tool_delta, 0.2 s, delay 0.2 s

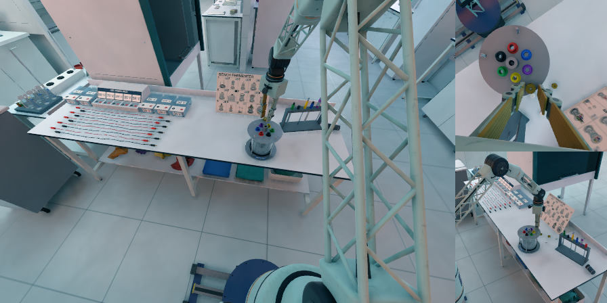R 237 655 816, 0 100 0, -64 0 77, 38. Base. Camera 865, 0 78 63, 100 0 0

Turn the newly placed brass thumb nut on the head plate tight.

R500500503500500436473 B500500500
